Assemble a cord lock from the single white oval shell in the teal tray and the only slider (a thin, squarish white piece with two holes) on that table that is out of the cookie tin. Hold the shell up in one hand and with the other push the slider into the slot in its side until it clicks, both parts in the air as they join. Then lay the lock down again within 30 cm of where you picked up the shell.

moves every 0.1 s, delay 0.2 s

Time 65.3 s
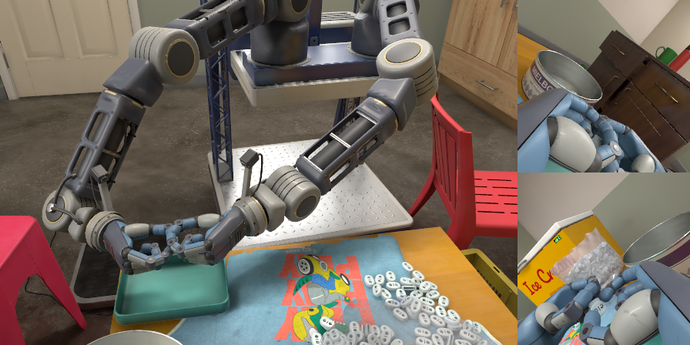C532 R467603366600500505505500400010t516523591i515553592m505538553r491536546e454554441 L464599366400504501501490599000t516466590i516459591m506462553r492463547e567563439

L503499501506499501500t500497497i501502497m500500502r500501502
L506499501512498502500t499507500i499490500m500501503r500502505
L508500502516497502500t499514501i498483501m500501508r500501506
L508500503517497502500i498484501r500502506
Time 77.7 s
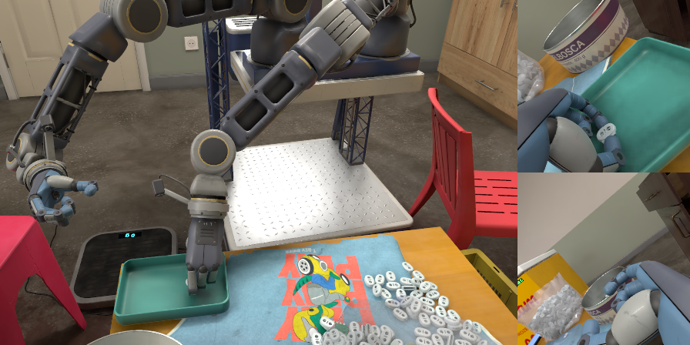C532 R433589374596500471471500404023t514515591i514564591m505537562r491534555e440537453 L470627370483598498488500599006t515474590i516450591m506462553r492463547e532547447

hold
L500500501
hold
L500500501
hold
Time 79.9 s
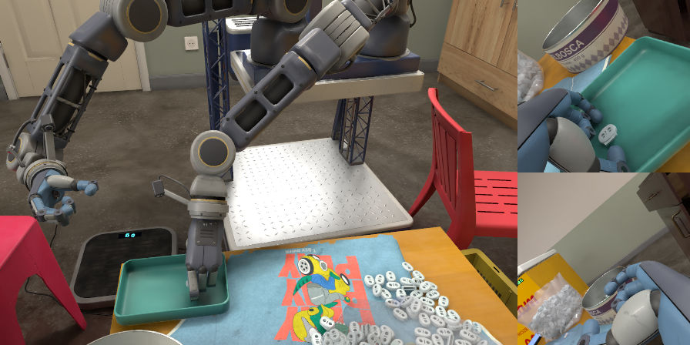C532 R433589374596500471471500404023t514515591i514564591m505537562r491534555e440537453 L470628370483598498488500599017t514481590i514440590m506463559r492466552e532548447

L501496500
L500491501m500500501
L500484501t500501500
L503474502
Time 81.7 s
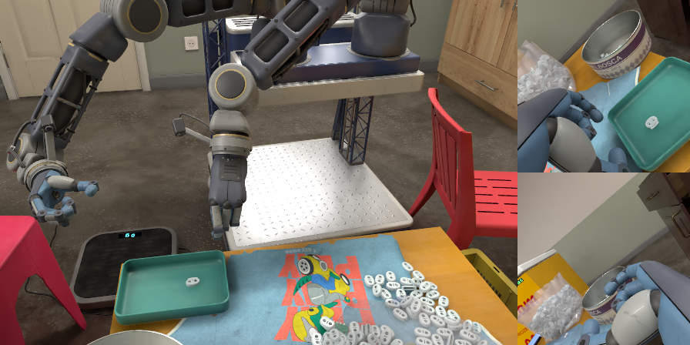C532 R433589374596500471471500404023t514515591i514564591m505537562r491534555e440537453 L480604378483598498488500599024t514486590i513435591m505463562r492466555e545516444

hold
hold
hold
hold
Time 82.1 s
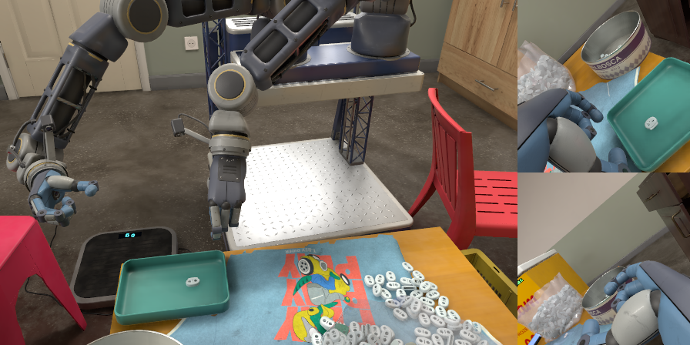C532 R433589374596500471471500404023t514515591i514564591m505537562r491534555e440537453 L480604378483598498488500599024t514486590i513435591m505463562r492466555e545516444

hold
hold
hold
hold
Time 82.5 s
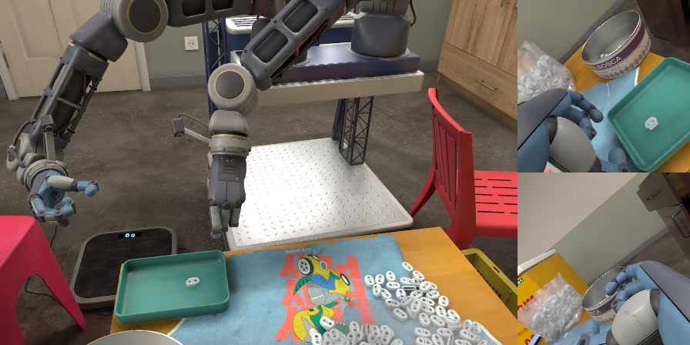C532 R433589374596500471471500404023t514515591i514564591m505537562r491534555e440537453 L480604378483598498488500599024t514486590i513435591m505463562r492466555e545516444

hold
hold
hold
hold
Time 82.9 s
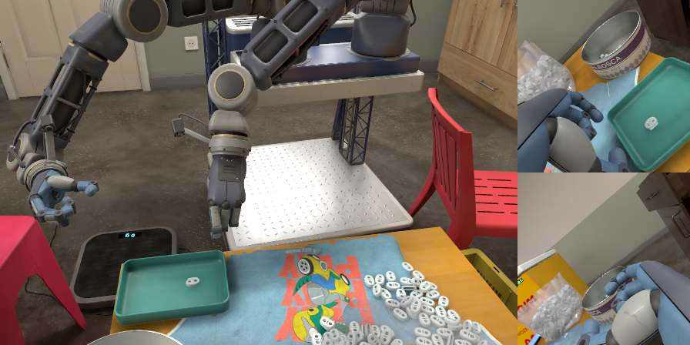C532 R433589374596500471471500404023t514515591i514564591m505537562r491534555e440537453 L480604378483598498488500599024t514486590i513435591m505463562r492466555e545516444

done
